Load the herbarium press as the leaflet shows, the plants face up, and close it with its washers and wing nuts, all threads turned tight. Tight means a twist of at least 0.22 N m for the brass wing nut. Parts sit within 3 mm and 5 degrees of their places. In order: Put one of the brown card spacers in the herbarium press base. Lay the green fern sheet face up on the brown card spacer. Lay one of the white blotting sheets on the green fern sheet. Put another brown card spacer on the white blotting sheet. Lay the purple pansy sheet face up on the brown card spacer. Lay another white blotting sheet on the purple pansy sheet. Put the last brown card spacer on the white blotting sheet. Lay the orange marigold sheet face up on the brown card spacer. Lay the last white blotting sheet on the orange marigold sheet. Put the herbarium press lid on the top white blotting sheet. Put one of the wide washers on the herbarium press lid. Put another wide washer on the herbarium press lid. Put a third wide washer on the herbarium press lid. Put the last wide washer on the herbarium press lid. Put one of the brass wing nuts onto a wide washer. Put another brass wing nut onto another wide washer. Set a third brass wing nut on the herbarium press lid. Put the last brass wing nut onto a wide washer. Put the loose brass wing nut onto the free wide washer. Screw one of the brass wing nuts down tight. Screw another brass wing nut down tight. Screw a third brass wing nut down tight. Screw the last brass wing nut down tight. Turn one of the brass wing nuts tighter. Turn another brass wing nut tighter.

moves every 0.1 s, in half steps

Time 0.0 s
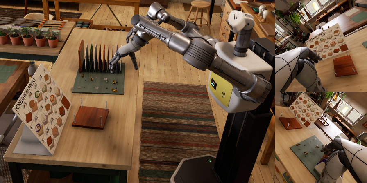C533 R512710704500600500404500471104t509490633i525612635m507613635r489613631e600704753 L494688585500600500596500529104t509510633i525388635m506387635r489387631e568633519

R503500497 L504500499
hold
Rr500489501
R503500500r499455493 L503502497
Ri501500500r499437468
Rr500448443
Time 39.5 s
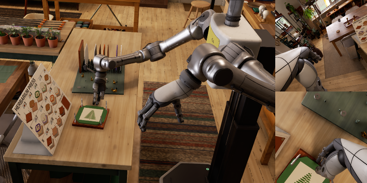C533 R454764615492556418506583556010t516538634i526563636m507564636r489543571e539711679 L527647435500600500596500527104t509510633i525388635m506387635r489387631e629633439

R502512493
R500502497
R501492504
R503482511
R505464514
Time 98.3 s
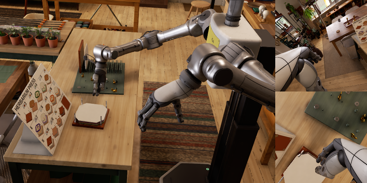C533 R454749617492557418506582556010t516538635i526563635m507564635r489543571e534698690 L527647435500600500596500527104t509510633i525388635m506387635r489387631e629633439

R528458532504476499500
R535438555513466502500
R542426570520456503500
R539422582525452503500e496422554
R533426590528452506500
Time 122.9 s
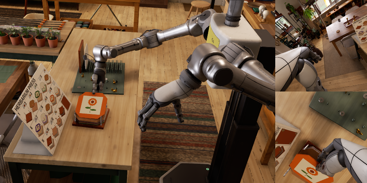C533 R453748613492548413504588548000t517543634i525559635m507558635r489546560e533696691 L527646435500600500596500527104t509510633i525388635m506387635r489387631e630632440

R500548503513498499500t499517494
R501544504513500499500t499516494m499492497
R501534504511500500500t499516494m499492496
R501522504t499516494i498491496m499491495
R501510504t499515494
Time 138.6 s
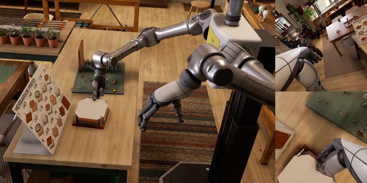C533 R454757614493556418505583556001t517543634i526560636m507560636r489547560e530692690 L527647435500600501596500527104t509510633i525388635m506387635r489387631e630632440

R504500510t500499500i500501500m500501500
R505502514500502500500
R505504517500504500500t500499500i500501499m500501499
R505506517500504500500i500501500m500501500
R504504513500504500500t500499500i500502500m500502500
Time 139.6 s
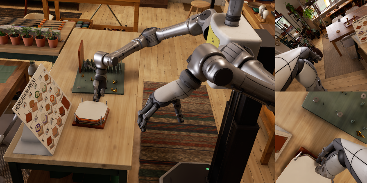C533 R454758615491556418507583556009t517539634i526563635m507564635r489544569e531693691 L527647435500600501596500527104t509510633i525388635m506387635r489387631e630632440

R500500489
hold
R503496503
R503488511
R504474516e495478515
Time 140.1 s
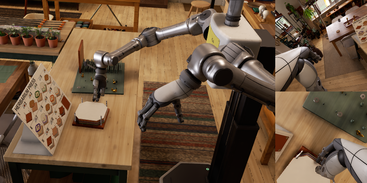C533 R454756615491556418507583556009t517539634i526563635m507564635r489543571e531693691 L527647435500600501596500527104t509510633i525388635m506387635r489387631e630632440

R504456516i499500500
R504450513
R504458507500500500500
R501474504
R500490503
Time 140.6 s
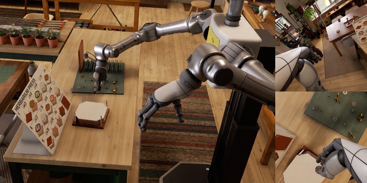C533 R454746617490557418507582556009t517539634i525563635m507564635r489543571e530687696 L527647435500600501596500527104t509510633i525388635m506387635r489387631e630632440

hold
hold
hold
R488480514506490500500t499495500i500504500m500504500
R471456530514480500500t499493500i500507500m500506500
R449434551523468501500
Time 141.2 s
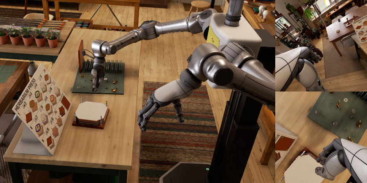C533 R452743619495559420504581559013t516536634i525565635m507566635r489543571e527682695 L527646435500600500596500527104t509510633i525388635m506387635r489387631e630632440

R436422566527458502500
R433422580528454504500
R435432592530452505500
R441442600529452511500
R444450606528454512500
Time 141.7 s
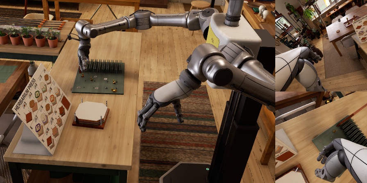C533 R436724641521577440474564573022t515532634i525570635m507570635r489543571e516663685 L527647435500600500596500527104t509510633i525388635m506387635r489387631e630632440

R448460613528454515500e481454474
R450468616525454518500e488462484
R456476619524454519500e496476496
R462482622524454522500e503486511
R466488624521454525500e512492527
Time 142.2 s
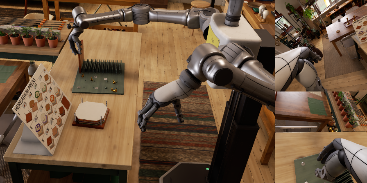C533 R421715676528592474432538562022t515532634i525570635m507570635r489543571e514655683 L527647435500600500596500527104t509510633i525388635m506387635r489387631e630632440

R473494625519454526500
R480500621516452529500
R486504616513452529500
R493508612512452530500
R502510603508452531500
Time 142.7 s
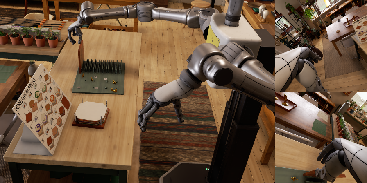C533 R414714708511599497405512528022t515532634i525570635m507570635r489543571e522656698 L527646435500600501596500527104t509510633i525388635m506387635r489387631e630632440

R510514592505454531500
R518516582504460530500
R522520564502474523500
R521526546500486517500e530514529
R515530524500494511500
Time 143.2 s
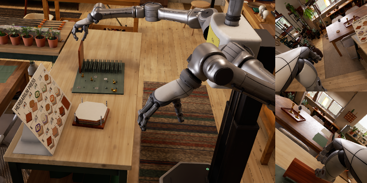C533 R417719728489599500401489498022t515532634i525570635m507570635r489543571e533661712 L527646435500600500596500527104t509510633i525388635m506387635r489387631e630632440

R507526510
R504516502
hold
R504502499
hold
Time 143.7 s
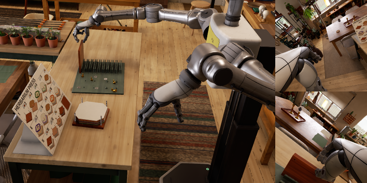C533 R417722729487599500401487497022t515532634i525570635m507570635r489543571e534663712 L527646435500600500596500527104t509510633i525388635m506387635r489387631e630632440

hold
R501506499
R500514497
R499522499
R500528500499500499500
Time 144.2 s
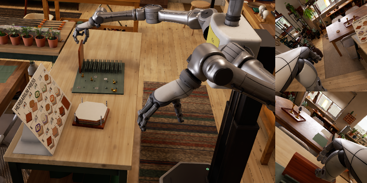C533 R417725729487599500401487497022t515532634i525570635m507570635r489543571e533665711 L527646435500600500596500527104t509510633i525388635m506387635r489387631e630632440

R501532499
R503530497
R503524500
R504518502
R504510502
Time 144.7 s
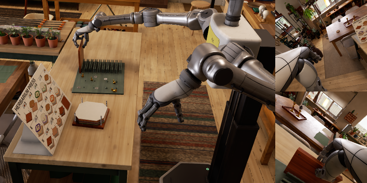C533 R416732729488599499401488497022t515532634i525570635m507570635r489543571e530668706 L527646435500600500596500527104t509510633i525388635m506387635r489387631e630632440

hold
hold
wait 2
R504500499
R506500497
hold
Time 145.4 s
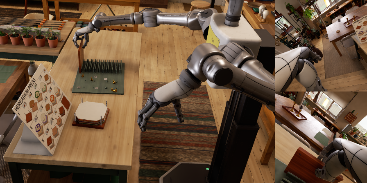C533 R417732728488599499401488497022t515532634i525570635m507570635r489543571e531669707 L527646435500600500596500527104t509510633i525388635m506387635r489387631e630632440

hold
hold
Rt500502500i500496500m500497500
Rt501504500i500495500m500496500
Ri500495500m500496500
Rt500503501i500494500m500495501
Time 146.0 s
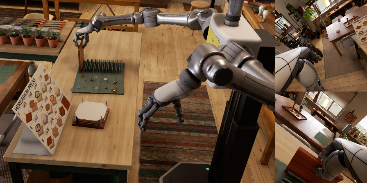C533 R417732728488599499401488497016t516534634i525566636m507567635r489543571e531669707 L527646435500600500596500527104t509510633i525388635m506387635r489387631e630632440

Rt500503501i500495500m500495501
Rt501504500i500494500m500495500
Rt500501499i500499499m500493499
Rt501506498i500497498m499497498
Rt502515496i499494498m499494497r500500498
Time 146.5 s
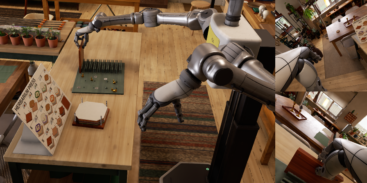C533 R417732728488599499401488497009t516535635i526561635m507560636r489543571e531669707 L527646435500600500596500527104t509510633i525388635m506387635r489387631e630632440

Rt503523492i498490497m499492495r500500497
Rt503524492i498489496m499490495r500500497
Rt502523492r500500497
R503502500t502522492r500500497
Rt502522492i497489496m500489495r500500497
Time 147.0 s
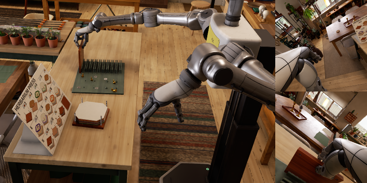C533 R417732728488599499401488497007t516538634i526560635m506561636r489544566e531669707 L527646435500600500596500527104t509510633i525388635m506387635r489387631e630632440

Rt502522492r500501497
R504504499t502522492r500501497
R504500499t502522492r500501497
R504492502t502522492
R503478500t502522492r500501498
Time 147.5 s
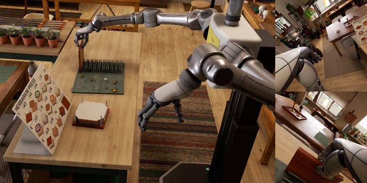C533 R417732728488599499401488497007t516538634i526561636m508561636r489545562e531668707 L527646435500600500596500527104t509510633i525388635m506387635r489387631e630632440

R503458500t502522492
R506446500t502522492r500502499
R506442497t502522492
R504442493500506497500t502522492e503462511
R506442486499514490500t502522492
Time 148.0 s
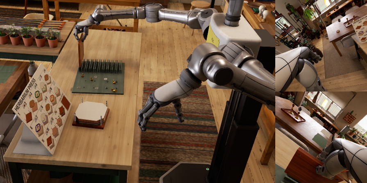C533 R417720728488599500401488498007t516538634i526561636m508561636r489547560e534661713 L527646435500600500596500527104t509510633i525388635m506387635r489387631e630633440

R508446473498520483500t502522492
R512454461498526477500t502522492
R515460452496528476500t502522492
R518466447495530474500t502522492
R520470442495530474500t502522492
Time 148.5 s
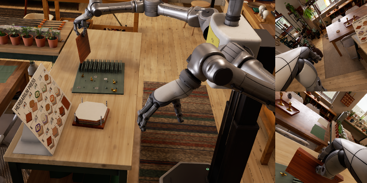C533 R421707717508600497403509523007t516538634i526560636m508561636r489547560e530652710 L527646435500600500596500527104t509510633i525388635m506387635r489387631e630632440

R521472438492530474500t502522492
R523474434491530476500t502522492
R526478428489530474500t502522492
R527482427488530476500t502522492m498490495e470478460
R527484424486530477500t502523492e471480461
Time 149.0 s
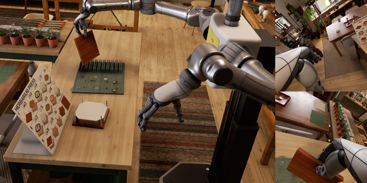C533 R426700701526596485416530546007t516538634i526560636m508560636r489547560e524647703 L527646435500600500596500527104t509510633i525388635m506387635r489387631e630632440

R530488424484530477500t502523492m499490495e474488464
R532494423482530478500t502523491e478492468
R532498420482530478500t502523491 Le493498498
R533502422481530480500t502523491
R533506419479530481500t502523491
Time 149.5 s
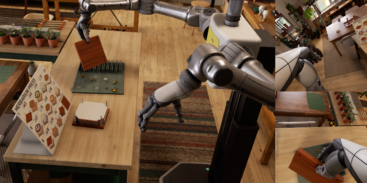C533 R434698678536586463440551561007t516537635i525560636m507560635r489547560e521646698 L527647435500600500596500527104t509510633i525388635m506387635r489387631e630633440

R535508420478530482500t502523491
R534514423476530484500t502523491e499512496
R534520426475530485500t502523492e501516501
R533526427475530485500t502523492e507522504
R534530429473530487500t502523491m499491496e510528510
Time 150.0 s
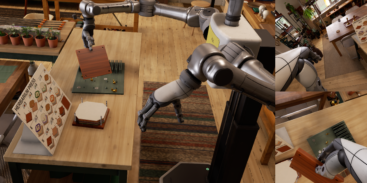C533 R444702654531569435470572563007t516537635i525560636m507560635r489547560e522650699 L527647435500600501596500527104t509510633i525388635m506387635r489387631e630633440

R533534430473532489500t502523491
R531540434472532491500t502524491
R530546438472530494500t502524491
R530550444470530495500t502524491
R528554448472530496500t502524491
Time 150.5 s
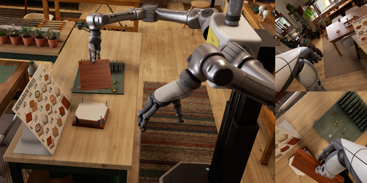C533 R451712635513550414492587549007t516537635i525560635m507560635r489547560e528662705 L527647435500600501596500527104t509510633i525388635m506387635r489387631e630632440

R527558455473530498500t502523491
R522556462475526499500t502524491
R518550472477522499500t501524491
R513542482483518500500t501523491
R510532488487512501500t501523491
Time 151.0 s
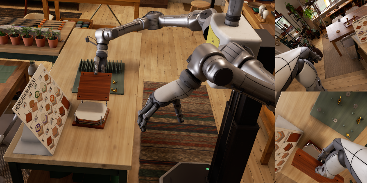C533 R455725625493533406503594533007t516537635i525560635m507560635r489547560e535675710 L527647435500600501596500527104t509510633i525388635m506387635r489387631e630632440

R506518494491508503500t501524491
R504506499t501524491m499492497
Rt501524491
R501500501t501524491
Rt501524491
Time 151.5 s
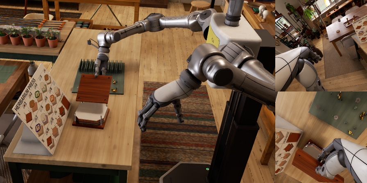C533 R455727624490530405503595530007t516537635i525560635m506560635r489547560e537677710 L527647435500600501596500527104t509510633i525388635m506387635r489387631e630632440

Rt501524491
Rt501524491
R501502504t501524491
Rt501524491
Rt501524491
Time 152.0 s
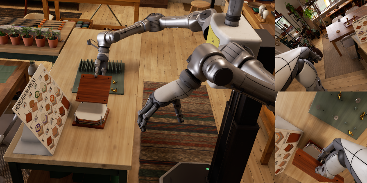C533 R455727624490530405503595530007t516537635i525560635m506560635r489547560e537677710 L527647435500600500596500527104t509510633i525388635m506387635r489387631e630632440

Rt501524491
Rt501524491
R503500500t501524491
R500504492t501524491
R499508482t500524491
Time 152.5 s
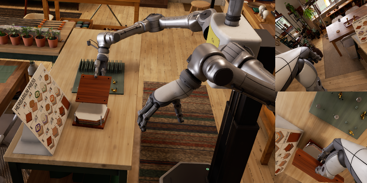C533 R455728623490530405503595530007t516537635i525560635m506560635r489547560e536678709 L527646435500600500596500527104t509510633i525388635m506387635r489387631e630632440

R496514470497502500500t500524491e484504480
R497518462t500524491
R497520459500502500500t500524491
R497522456500502500500t500524491m500493497
R495522460t500524491
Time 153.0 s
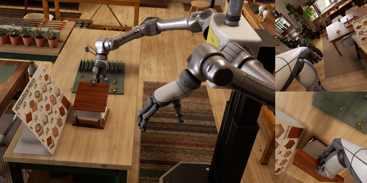C533 R453733611488530405504596529007t516537635i525560635m506560635r489547560e532681703 L527647435500600500596500527104t509510633i525388635m506387635r489387631e630632440

R497522465499502501500t500524491
R499524476t500524491
R502526490t500524490
R504528504t500524490
R503528511t500524490
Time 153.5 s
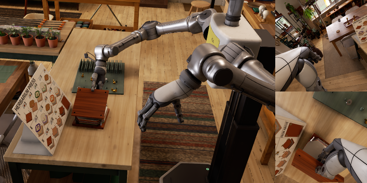C533 R452740607488529405504596529007t516537635i525560635m507560635r489547560e531685698 L527647435500600500596500527104t509510633i525388635m506387635r489387631e630632440

R504528513t500524491
R505526511t500524491
R504526510t499523491
R503528509500502500500t499523491
R503524506t499523491
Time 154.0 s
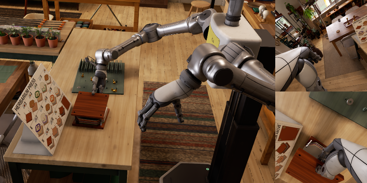C533 R453748609487529405504596529007t517538634i526561636m507561636r489547560e533689697 L527647435500600501596500527104t509510633i525388635m506387635r489387631e630632440

R503516506t499522492i498488495m500491496
R503508506t499522492
Rt499521492i497487495
Rt499521492
Rt499521492
Rt499521492
Rt499521492
R501500504t499521492
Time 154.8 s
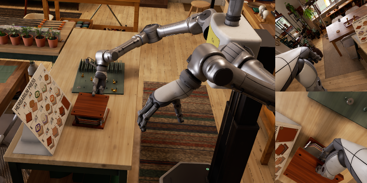C533 R453749610487529405504596529007t517539634i526561636m508562636r489547560e533690697 L527647435500600500596500527104t509510633i525388635m506387635r489387631e630632440

R501500507t499521492
R503502509t499521492
R503502509t498521492
R503500506t498521492
Rt498521492
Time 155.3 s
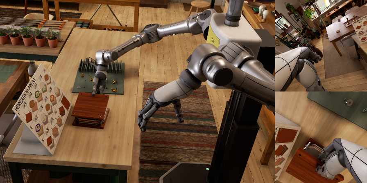C533 R453749611487529405504596529007t517539634i525561636m508562636r489547560e533690698 L527647435500600501596500527104t509510633i525388635m506387635r489387631e630632440

Rt498521492
Rt498521492
Rt498521492
Rt498521492
Rt498521492m499490495
Rt498521492
R503502503501500499500t498521492
R501504501503500500500t498521493
R501508501506500500500t498521493
